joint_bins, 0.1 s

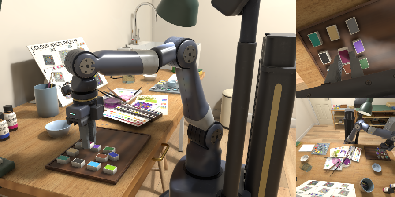R joints -57 30 55 0 96 59, 330 410 54, 0 -1 -100, -3 -100 1, 19. Torso joints 128. Base. Camera -57 970 402, 33 -89 -32, -94 -35 -1

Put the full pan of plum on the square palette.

134 119 136 127 129 118 23 128 128 128 128
